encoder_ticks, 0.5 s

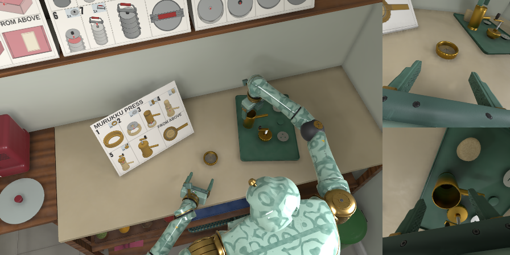R joints 97 20 -73 54 120 -123 -125, 655 -194 121, 1 1 -100, 33 -94 0, 78. L joints 10 52 -31 139 29 -41 -143, 445 134 52, 71 -59 -38, -64 -77 1, 88. Torso joints 247. Base. Camera -80 314 1467, 48 -14 -86, -33 -94 -3
3151,2276,1219,2660,3408,652,629,78,2167,2645,1694,3624,2376,1584,424,88,247,0,0,2048

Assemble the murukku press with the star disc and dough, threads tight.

3122,2272,1225,2650,3367,687,600,78,2167,2645,1694,3624,2376,1584,424,88,246,0,0,2048
